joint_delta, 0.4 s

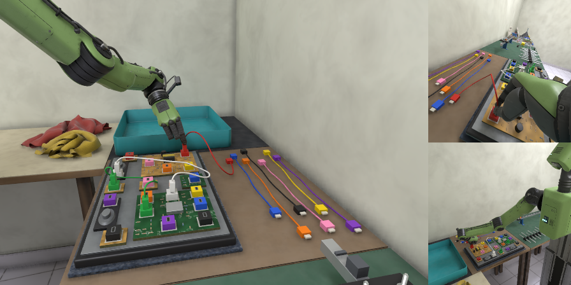R joints 23 36 50 -106 159, 352 -575 84, 2 -35 -93, -100 -7 1, 0, tips 15 38 123, 17 50 123, 6 45 63, -10 43 56. Torso joints 812. Base. Camera -485 -531 359, 93 -16 -32, -17 -99 -1

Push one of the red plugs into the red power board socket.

R493498516485501513t499487501i497517502m500499510r500499508 B500500500
